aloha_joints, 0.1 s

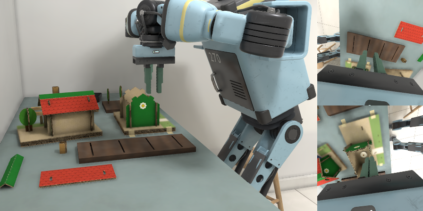R joints 114 26 -85 118 92 -94 3, 386 -59 169, 0 1 -100, -100 0 0, 1. L joints 112 56 -79 113 93 -99 -32, 456 273 185, -1 0 -100, 100 1 -1, 20. Torso joints 430. Base. Camera 695 1144 361, -27 -93 -24, -96 28 1
[1.951, 0.976, -1.382, 1.972, 1.619, -1.728, -0.567, 0.18, 1.991, 0.448, -1.481, 2.061, 1.614, -1.637, 0.045, 0.01, 0.430, 0.000, 0.000, 0.000]

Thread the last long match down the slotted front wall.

[1.951, 0.977, -1.382, 1.972, 1.619, -1.728, -0.568, 0.18, 1.980, 0.453, -1.486, 2.063, 1.599, -1.627, 0.040, 0.00, 0.430, 0.000, 0.000, 0.000]
